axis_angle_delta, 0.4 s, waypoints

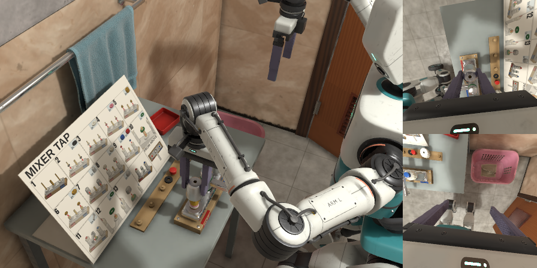R 389 -86 269, 0 0 -100, 0 -100 0, 128. L 445 354 137, 0 0 -100, 100 4 0, 42. Camera 167 950 942, 30 -66 -69, -89 -45 4

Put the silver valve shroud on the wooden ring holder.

right position: 0.0 0.0 0.0
left position: 3.1 0.5 4.0; rotation: 0.64 -0.77 0.02 0.5; gripper: 3.2
